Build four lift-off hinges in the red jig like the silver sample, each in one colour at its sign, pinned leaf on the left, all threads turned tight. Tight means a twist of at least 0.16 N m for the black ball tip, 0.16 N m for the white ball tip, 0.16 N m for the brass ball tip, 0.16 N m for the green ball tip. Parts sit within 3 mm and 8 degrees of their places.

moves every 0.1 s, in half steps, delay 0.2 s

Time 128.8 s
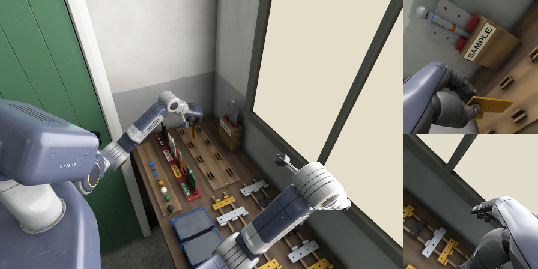C541 R577645338500600500584500554096t515488623i521606624m504606625r487607622l472604602e522660315 L494681471490594534408505460000t516461624i524446625m507448626r490457555l478458551e416675414

L491496396e498528473
L482498401e495528471
L466502416500498500500e485530466
L452506434e476532462
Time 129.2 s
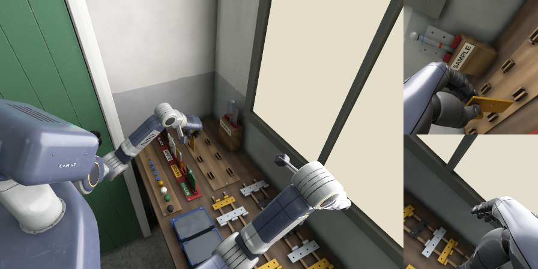C541 R577645338500600500584500554096t515488623i521606624m504606625r487607622l472604602e522660315 L492680449490594534408505460000t516461624i524446625m507448626r490457555l478458551e414682408

L454508455e477526467
L465506473
L481502488
hold
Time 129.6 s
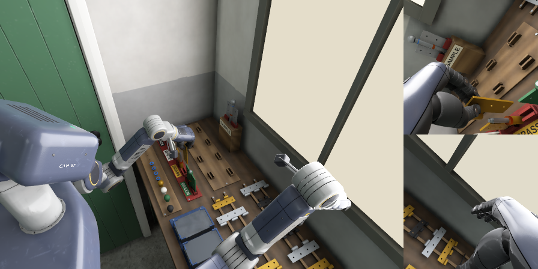C541 R577645338500600500584500554096t515488623i521606624m504606625r487607622l472604602e522660315 L484682437491594534409506459000t516461624i524446625m507448626r490457555l478458551e409688400

hold
hold
hold
hold
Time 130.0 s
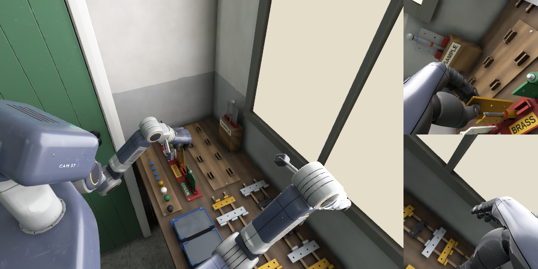C541 R577645339500600500584500554096t515488623i521606624m504606625r487607622l472604602e522660315 L482682436490594533409505459000t516461624i524446625m507448626r490457555l478458551e409688400

L498498499
L498500499
hold
hold
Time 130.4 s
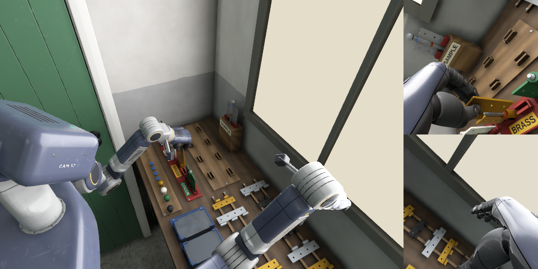C541 R577645338500600500584500554096t515488623i521606624m504606625r487607622l472604602e522660315 L482682436490594533409505459000t516461624i524446625m507448626r490457555l478458551e409688400

hold
L500498497500502500500
L498500499500506500500
L499502502500508497500
L500506500500510497500
